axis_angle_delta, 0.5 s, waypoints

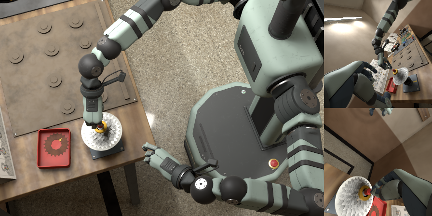R 623 51 1032, -1 0 -100, 35 94 -1, 0, tips 12 35 104, 15 44 106, 5 37 60, -8 34 54. L 509 232 1120, 27 -39 -88, -50 73 -47, 38, tips 13 -5 96, 13 -75 97, 5 -36 62, -8 -34 56. Base. Camera 625 597 2453, -13 -35 -93, -95 31 1

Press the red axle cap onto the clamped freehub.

right position: 0.2 0.1 -1.1; thumb: 0.1 0.5 -0.1; index: 0.1 -0.4 -0.2; middle: 0.0 0.0 -0.3; ring: 0.0 0.1 -0.3
left position: 0.0 -0.1 0.0; rotation: -0.34 0.17 0.92 0.4; gripper: 3.8; thumb: 0.0 0.0 -0.1; index: 0.0 0.0 0.0; middle: 0.0 0.0 0.0; ring: 0.0 0.0 0.0
base: 0.0 0.0 0.0
